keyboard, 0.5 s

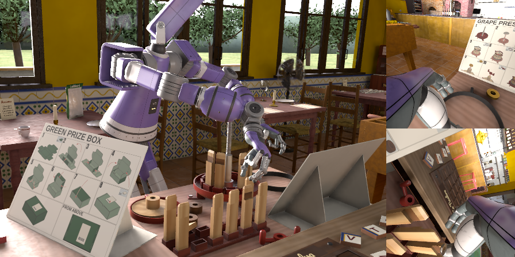R 188 410 1168, -46 83 -32, 57 1 -82, 30, tips 15 24 124, 24 69 125, 6 69 125, -10 40 66. L 377 483 1726, -5 82 -57, -100 0 9, 68, tips 15 -5 125, 24 -88 125, 6 -88 125, -10 -41 65. Base. Camera 616, 1 22 98, 100 -3 0

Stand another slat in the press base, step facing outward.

R> f17 x9 thumb -1 4 0 index 1 -4 0 middle 0 -5 0
